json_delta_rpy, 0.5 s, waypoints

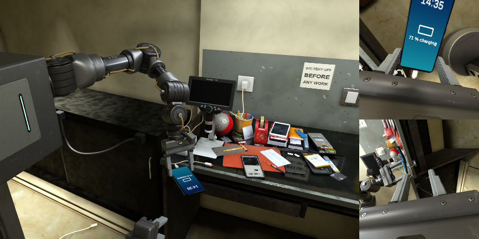R 459 149 804, 5 93 -37, -3 -37 -93, 40. L 411 423 810, 20 -20 -96, -70 -71 0, 74. Camera 712 -356 1400, -33 84 -42, 93 37 0

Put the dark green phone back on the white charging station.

{"right": {"position": {"x": 0.0, "y": -11.0, "z": 0.0}, "rotation": {"roll": -2.2, "pitch": 0.0, "yaw": 0.6}}, "left": {"position": {"x": -5.6, "y": 14.7, "z": 0.0}, "rotation": {"roll": 0.1, "pitch": 0.2, "yaw": 21.6}, "grip": 0.59}}
